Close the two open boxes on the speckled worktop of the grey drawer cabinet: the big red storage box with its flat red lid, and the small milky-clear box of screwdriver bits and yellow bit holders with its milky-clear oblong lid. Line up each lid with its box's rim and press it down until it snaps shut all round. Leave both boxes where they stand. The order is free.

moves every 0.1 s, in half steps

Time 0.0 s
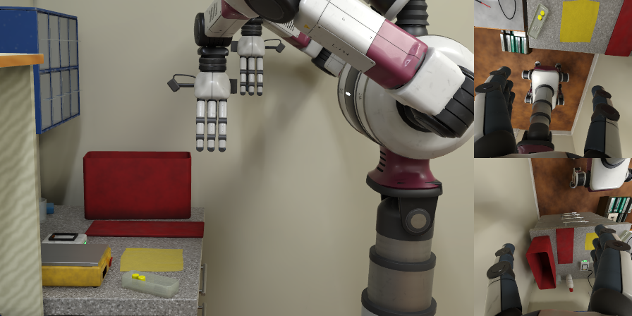C511 R509528660500600500503500400126t500425645i523574647m500574647r477574647e572505693 L486550559500600500497500600126t500576645i523426647m500426647r477426647e515475487

hold
Rt500498499i500503499m500503499r500503499
Rt500490494i500510495m500510495r500510495
Rt500481487i500520489m500520489r500520489
Rt500476483i500523485m500523485r500523485
Rt500480484i500519486m500519486r500519486
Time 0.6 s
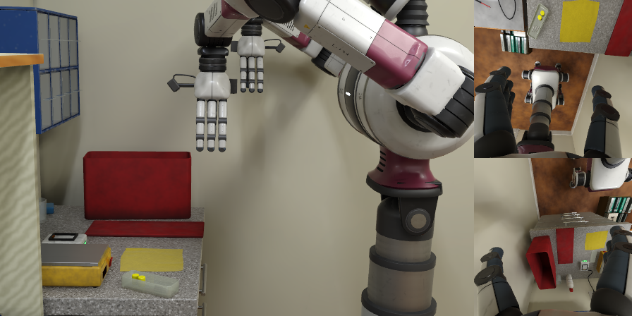C511 R509528660500600500503500400126t500406633i523594635m500594635r477594635e572505693 L486550559500600500497500600126t500576645i523426647m500426647r477426647e515475487

Rt500488489
hold
hold
R498502498t500499500i500499501m500499501r500499501
R483510495t500509508i500490506m500490506r500490506
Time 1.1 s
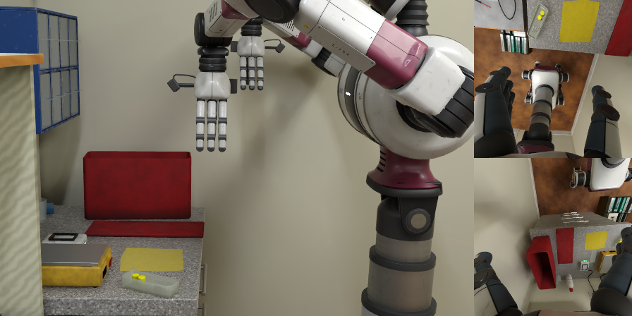C511 R509529660500600500503500400126t500398626i523600630m500600630r477600630e572505693 L486550559500600500497500600126t500576645i523426647m500426647r477426647e515475487

R466522490t500512510i500487508m500487508r500487508e483488495
R447534482t500513510i500488508m500488508r500488508e469478490
R432542477t500512509i500489507m500489507r500489507
R422548475t500501501i500497502m500497502r500497502
R417552472498500502500t500509505i500493504m500493504r500493504
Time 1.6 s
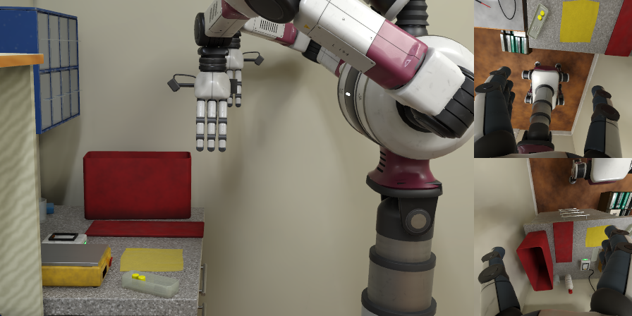C511 R495537655501600500503500400126t500412637i523585640m500585640r477585640e563497690 L486550559500600500497500600126t500576645i523426647m500426647r477426647e516475487

R415554472t500504503i500497502m500497502r500497502
R413554472498500502500t500502502
R413554472t500501501
R413554472498500502500t500508504i500495503m500495503r500495503
R415554472t500501500i500501500m500501500r500501500
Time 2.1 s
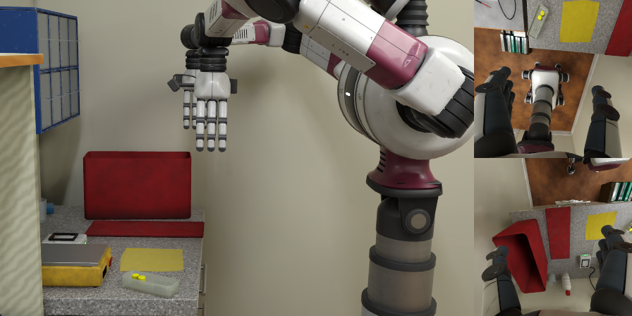C511 R470553647501600499503499400126t500418641i523580643m500580643r477580643e545489679 L486550559500600500497500600126t500576645i523426647m500426647r477426647e516475487

R415554472t500499500i500501499m500501499r500501499
R413552470t500497499i500502499m500502499r500502499
R413552470
R419550473498500502500
R428544477e441532450
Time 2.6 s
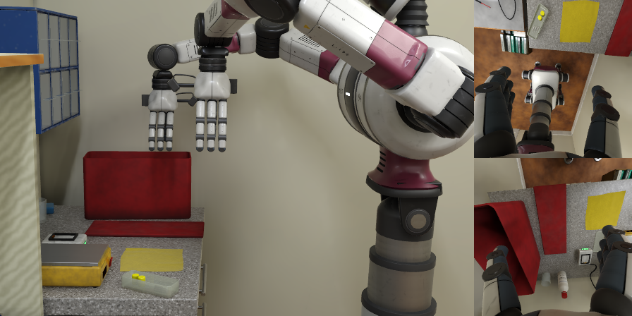C511 R448567639501600498503498400126t500415640i523582642m500582642r477582642e524492664 L486550559500600500497500600126t500576645i523426647m500426647r477426647e516475487

R444534483e455530460
R459524488e468524470
R476514492
hold
hold
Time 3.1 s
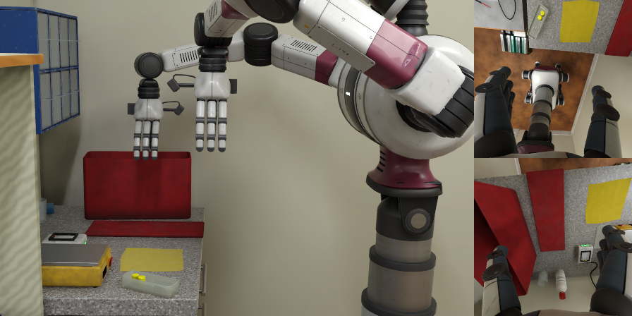C511 R441572637501600498503498400126t500416640i523582642m500582642r477582642e516497656 L486550559500600500497500600126t500576645i523426647m500426647r477426647e515475487

hold
hold
hold
R500508500e499496496 L500508500e495512497
R500522500e496496491 L500522500e489530494
R498536500e493504487 L498536500500500498500e484544493
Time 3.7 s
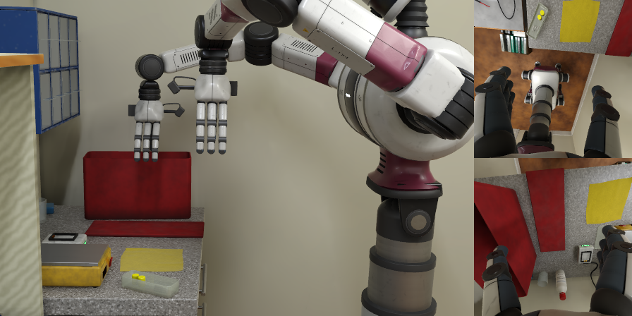C511 R441574637500600498503498400126t500416640i523582642m500582642r477582642e516497655 L487552559500600500497500600126t500576645i523426647m500426647r477426647e514478486

R498548500e491514487 L496548499e482552493
R498560500500500498500e488522490 L498558500e478558494
R500552500e489524494 L500550500e480552494
R500544500e489524498 L498544500500500498500e480548494
R500548500e490526500 L500546500e478550494
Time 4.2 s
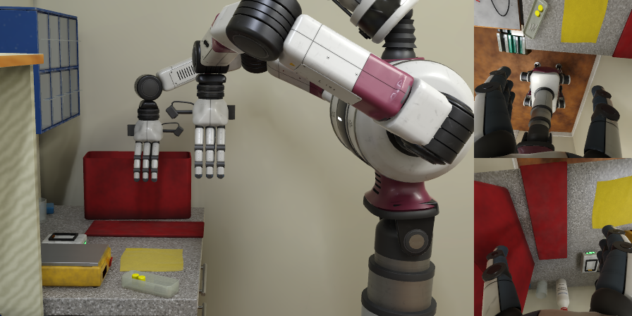C511 R441587637501600498503498400126t500416640i523582642m500582642r477582642e513502653 L486565559501600500497500600126t500576645i523426647m500426647r477426647e509492485

R498550500500500498500e488528502 L498548500e476550492
R498550500e488528502 L498548500e474550491
R500542500e491522504 L498542500e476544492
R502534500e491518504 L500536500e478538492
R502536500e491520504 L502536500e474542493
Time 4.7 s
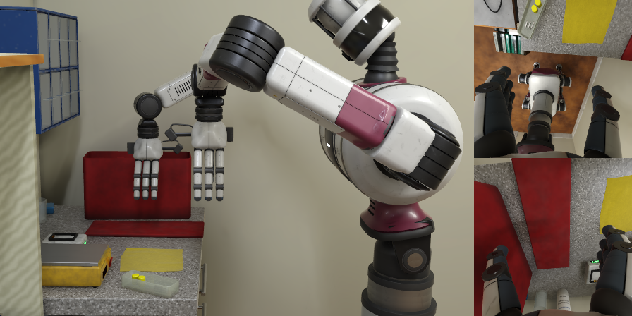C511 R440599637502600498503498400126t500416640i523582642m500582642r477582642e510509654 L486576559502600500497500600126t500576645i523426647m500426647r477426647e503504483

R500544500e489522504 L500544500e470548492
R498542500e489520504 L498544500e470546494
R500534500e492514502 L502536500e472540493
R502522500500500502500e496508501 L504524499500500502500e474536493
R502512500500500502500e500502500 L504514499500500502500e478530494
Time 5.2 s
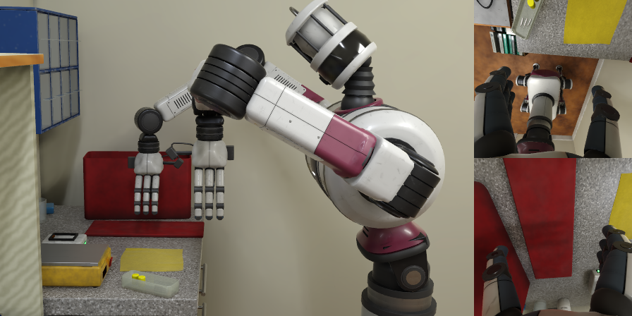C511 R441609637501600498503498400126t500416640i523582642m500582642r477582642e508513655 L486587559501600500497500600126t500576645i523426647m500426647r477426647e495515481

R500498500500500502500e505490493 L502502502500500502500
R502492500 L504496501
R502496500500500500500
hold
hold
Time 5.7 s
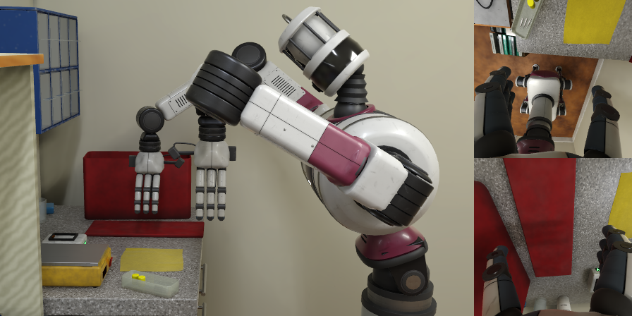C511 R441609637500600498503498400126t500416640i523582642m500582642r477582642e509512654 L486587559500600500497500600126t500576645i523426647m500426647r477426647e494517481

hold
R503518504
R501538506
R500556508
R500560508
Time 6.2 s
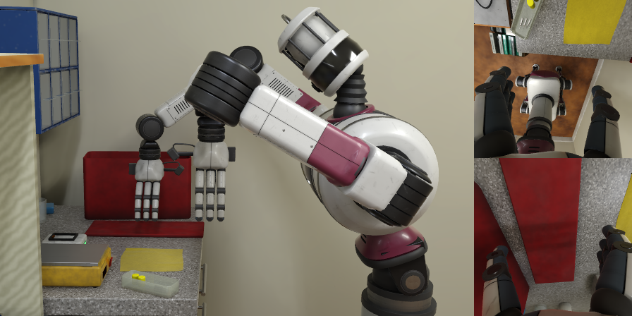C511 R441615638500600498503498400126t500416640i523582642m500582642r477582642e506515654 L486587559500600500497500600126t500576645i523426647m500426647r477426647e494517481

R501558504
R500554502
R500540500
R500526500
R500512500
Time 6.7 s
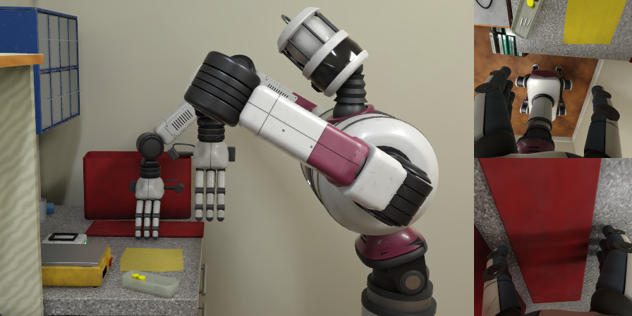C511 R441627638500600498503498400126t500415640i523582642m500582642r477582642e502521654 L486587559500600500497500600126t500576645i523426647m500426647r477426647e494517481

Rt500501500
hold
hold
hold
R500502500t500508505i500490505m500490505r500490505
R500500500t500510506i500487505m500487505r500487505
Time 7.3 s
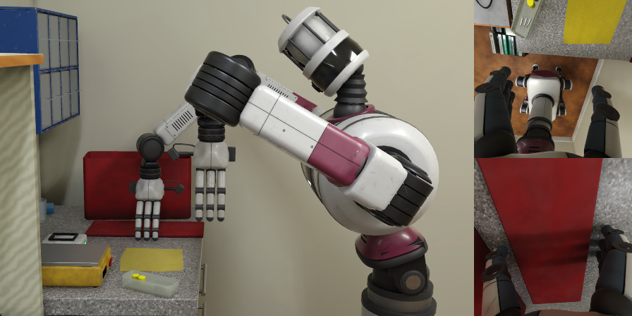C511 R441627638500600499503499400126t500416640i523579644m500579644r477579644e502521654 L486587559500600500497500600126t500576645i523426647m500426647r477426647e494517481

R500498500t500511506i500487504m500487504r500487504
Rt500512504i500490502m500490502r500490502
R500502500t500511503i500487501m500487501r500487501
R500502500i500492501m500492501r500494501
Ri500494500m500494500r500494500
Rt500500501i500498501m500498501r500498501
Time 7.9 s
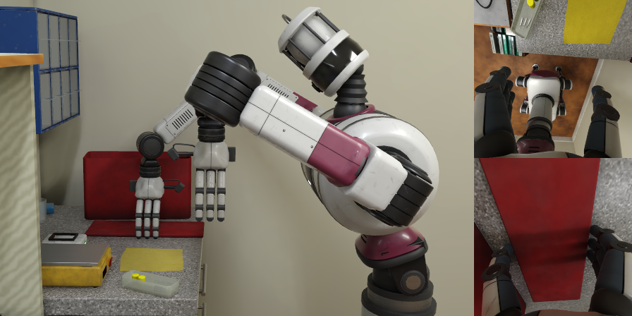C511 R441626638500600498503498400123t500424643i523565646m500565646r477565646e502520654 L486587559500600500497500600126t500576645i523426647m500426647r477426647e494517481

Rt500506504i500494502m500494502r500494502
Rt500514505i500491502m500491502r500491502
Rt500516506m500491502r500491502
R500502502t500519506i500489501m500489501r500489501
R500488502
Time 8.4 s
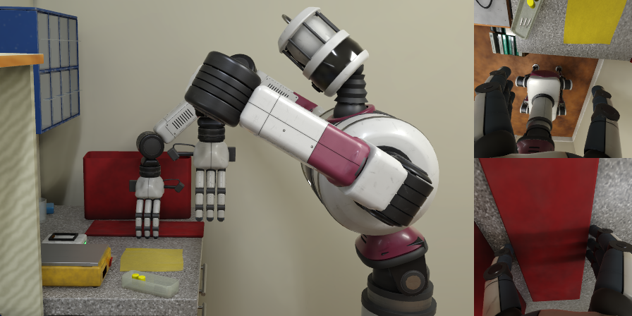C511 R441626638500600499503499400122t500424644i523563647m500563647r477563647e502520654 L486587559500600500497500600126t500576645i523426647m500426647r477426647e494517481

R500470500
R500442500
R502420500
R500404500
R500396500e535462503
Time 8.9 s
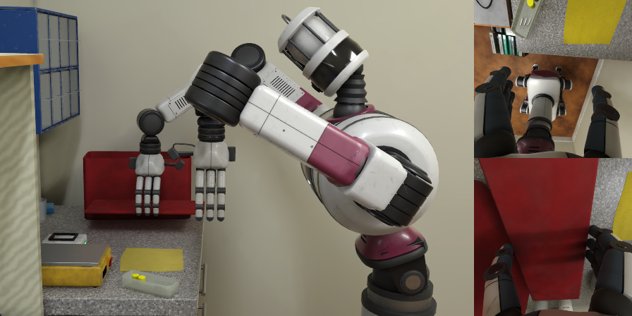C511 R441610639500600498503498400121t500423644i523562646m500562647r477562647e508512654 L486587559500600500497500600126t500576645i523426647m500426647r477426647e494517481

R500390498e536466505
R500390500e532466498
R498390500500500500500
R497394507
R492408530
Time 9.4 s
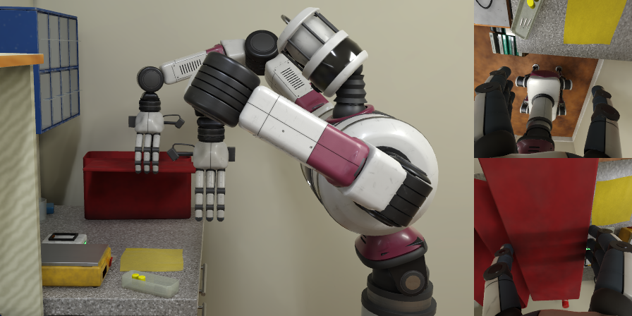C511 R440578640500600498503498400121t500423644i523562646m500562646r477562647e517503654 L486587559500600500497500600126t500576645i523426647m500426647r477426647e494517481

R485430556500498500500
R477466578500496500500
R471496591500494500500
R470510598502494500500
R472512595502494500500
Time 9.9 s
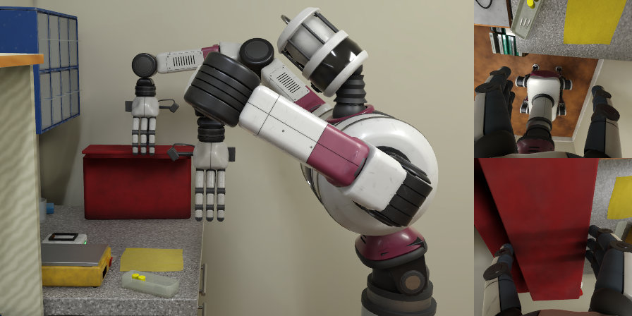C511 R434573662500600497508497400121t500423644i523562646m500562646r477562647e514509657 L486587559500600500497500600126t500576645i523426647m500426647r477426647e494517480

R474512587
R478510576502496502500
R483508556502496502500
R489504537
R493502518
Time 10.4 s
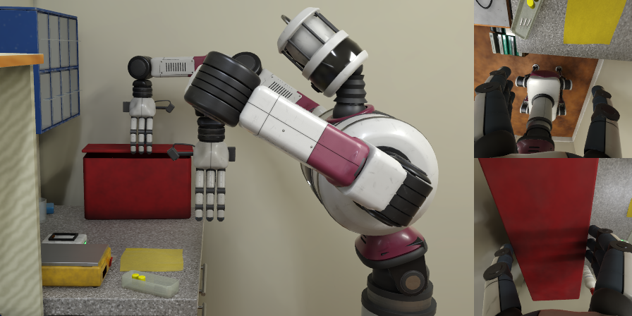C511 R429575677500600498511498401121t500423644i523562646m500562646r477562647e506518658 L486587559500600500497500600126t500576645i523426647m500426647r477426647e494517481

hold
hold
hold
R498508502502498500500
R498516502
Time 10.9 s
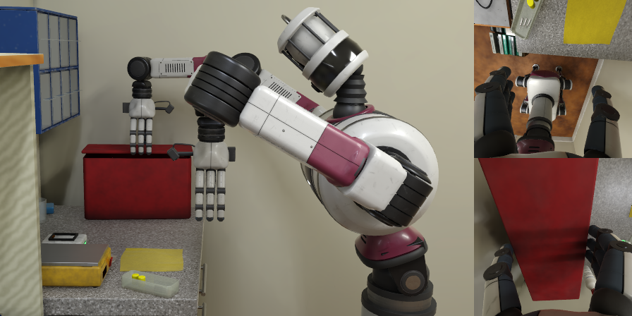C511 R429576678500600499511499401121t500423644i523562646m500562646r477562647e506519657 L486587559500600500497500600126t500576645i523426647m500426647r477426647e494517481

R498518502502498502500
R498514500
R500510500
R500510500
Rt500518506
